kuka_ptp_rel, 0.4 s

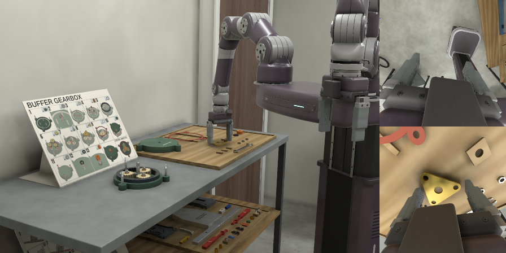R joints 92 57 23 85 0 16 -8, 42 -588 34, 0 1 -100, -100 -10 0, 90. L joints 39 -7 31 127 0 29 -39, 247 339 275, 0 0 -100, 0 -100 0, 94. Torso joints 866. Base. Camera 973 1089 483, -41 -89 -20, -91 42 1

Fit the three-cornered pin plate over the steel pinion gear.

R: PTP_REL {A1 -0.01, A2 1.18, A3 0.01, A4 -0.92, A5 -0.02, A6 -0.25, A7 0.03}
L: PTP_REL {A1 -0.08, A2 -0.04, A3 -0.01, A4 0.04, A5 -0.03, A6 0.01, A7 0.11}
